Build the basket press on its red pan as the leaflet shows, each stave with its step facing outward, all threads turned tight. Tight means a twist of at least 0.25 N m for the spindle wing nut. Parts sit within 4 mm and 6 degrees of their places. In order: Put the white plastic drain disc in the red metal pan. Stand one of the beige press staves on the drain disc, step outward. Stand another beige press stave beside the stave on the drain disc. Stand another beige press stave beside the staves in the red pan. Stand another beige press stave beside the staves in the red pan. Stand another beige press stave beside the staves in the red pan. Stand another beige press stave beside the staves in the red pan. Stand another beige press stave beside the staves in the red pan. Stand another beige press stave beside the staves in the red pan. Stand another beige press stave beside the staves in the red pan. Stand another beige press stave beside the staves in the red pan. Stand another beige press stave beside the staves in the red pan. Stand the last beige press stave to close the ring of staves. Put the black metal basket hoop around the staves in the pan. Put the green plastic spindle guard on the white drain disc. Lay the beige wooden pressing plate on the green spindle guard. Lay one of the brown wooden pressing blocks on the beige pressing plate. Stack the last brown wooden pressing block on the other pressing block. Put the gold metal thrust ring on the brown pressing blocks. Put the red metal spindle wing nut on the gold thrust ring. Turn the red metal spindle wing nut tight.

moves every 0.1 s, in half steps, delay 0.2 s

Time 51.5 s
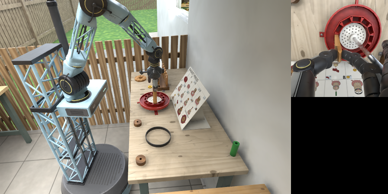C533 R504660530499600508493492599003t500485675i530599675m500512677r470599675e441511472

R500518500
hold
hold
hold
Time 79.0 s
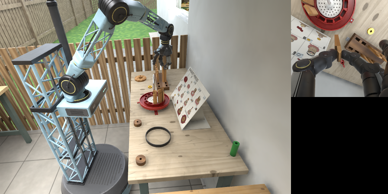C533 R524634570496600506439492579003t500485675i530594676m500511678r470594676e459522485

R490476440498420500500
R492478442498424500500
R490482450500434502500
R493486460500446502500
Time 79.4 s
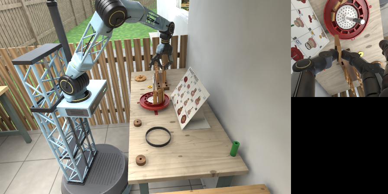C533 R522629556493600502405493530003t500485675i530594676m500511678r470594676e458523472

R497490474498464500500
R498492486498480500500
R498496494500490500500
R500500496500498502500
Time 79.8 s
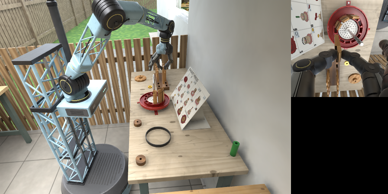C533 R521626549493600500400493495003t500485675i530594676m500511678r470594676e457524463

hold
hold
R500518502
R500542502498500498500e518514499
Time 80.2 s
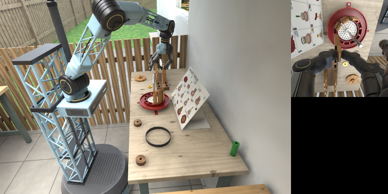C533 R521626548492600499401492493003t500485675i530594676m500511678r470594676e457524462

R500570502
R498588500
R498598500
R500594500
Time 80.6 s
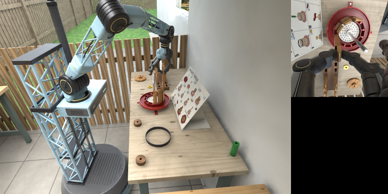C533 R520640549492600498401492493003t500485675i530594676m500511678r470594676e462529463

R500576500
R498556500
R498540498
R500532500
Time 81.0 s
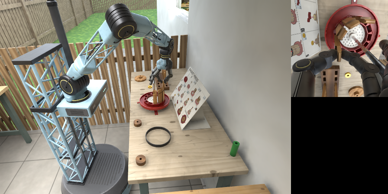C533 R520657549492600498401492493003t500485675i530594676m500511678r470594676e469535464

R500530500
R498528500
R498516500
R500504498
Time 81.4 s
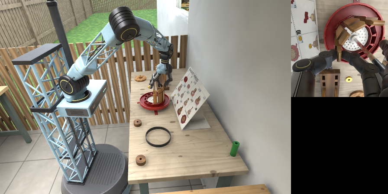C533 R521663549492600498401492493003t500485675i530594676m500511678r470594676e472537465

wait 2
R500502500t500510496m500484493
R500504500t500503499m500495498
Rt500499500m500501500
hold
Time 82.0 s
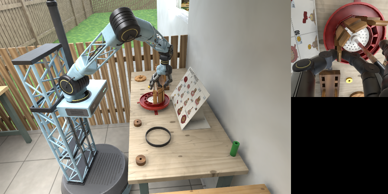C533 R520665549493600499401493493003t500485675i530594676m500511678r470594676e472538465

Rt500499500
R500494500t500499500m500500499
R500470500t500496500i500504498m500503500r500504498e490492490
R500442500t500492500i500512494m500509500r500513494
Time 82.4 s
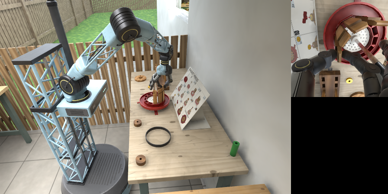C533 R520665549492600498401492493007t500483675i530594676m500513678r470594676e472538465

R500410498t500488500i500516491m500512500r500517491
R498386502i500520488m500511500r500516490
R498376514t500494500r500516489
R497386532498500502500i500514490r500513490e474470517
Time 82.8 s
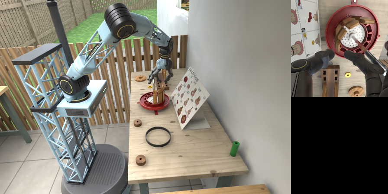C533 R520650548493600499400493493024t500475676i530606670m500522678r470608670e468534463

R496434562492500500500i500509493m500501500r500510493e513500540
R495484588488498500500i500506496r500505495
R495514600486498500500i500503498r500503497
R491522600486498500500i500501499
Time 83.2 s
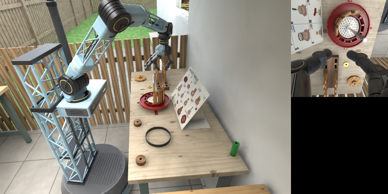C533 R519631558493600495400493493033t500471676i530622659m500527678r470623659e462527467

R491528594486500498500
R493534592486500498500i500503497
R491540594486498498500i500503497
R491542596486498496500i500503497e533550603
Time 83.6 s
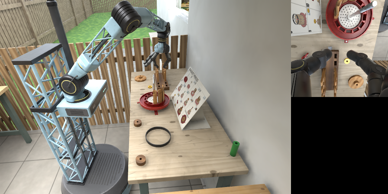C533 R518636578493599485401492494033t500471676i530620661m500527678r470624657e472533488

R491542598486498496500i500503497
R491544598486498498500i500503497
R491544600486498498500i500503497
R491546600486498496500
